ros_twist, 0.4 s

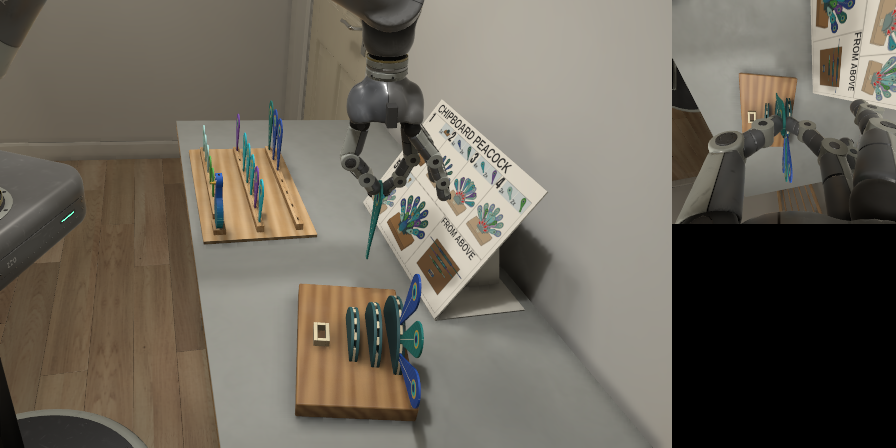R 613 261 266, 10 3 -99, 95 30 11, 0, tips 0 -13 175, 30 95 176, 0 8 178, -30 95 176. Base. Camera 672 -567 694, -12 84 -53, 97 21 11

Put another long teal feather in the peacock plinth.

twist: {linear: {x: 0.127, y: -0.170, z: 0.021}, angular: {x: 0.01, y: 0.01, z: -0.09}}
gripper: {position: 0.000}
thumb: {thumb_x: 0.000, thumb_y: 0.000, thumb_z: 0.000}
index: {index_x: 0.000, index_y: 0.000, index_z: 0.000}
middle: {middle_x: 0.000, middle_y: 0.000, middle_z: 0.000}
ring: {ring_x: 0.000, ring_y: 0.000, ring_z: 0.000}
cmd_vel: {linear: {x: 0.000, y: 0.000}, angular: {z: 0.000}}
